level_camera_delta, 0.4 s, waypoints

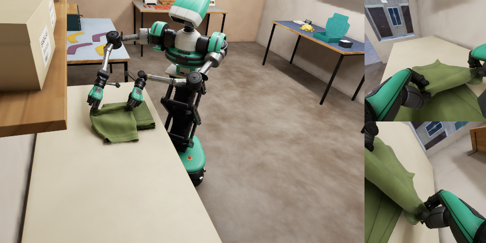R -443 854 1316, -32 91 -26, 20 -20 -96, 0, tips 26 46 122, 21 62 126, 5 48 121, -10 43 56, -22 42 51. L -259 858 1378, -47 85 -23, -29 9 95, 2, tips 18 -41 123, 26 -58 126, 6 -57 125, -10 -43 56, -22 -41 51. Base. Camera 1748, 5 56 83, 100 -9 0

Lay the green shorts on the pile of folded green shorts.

R507507507503498502500t497534478i498473488m500490492r500500500l500500500 L508506508502500498498t504461476i493523489m499520489r500500500l500500500 B500500500
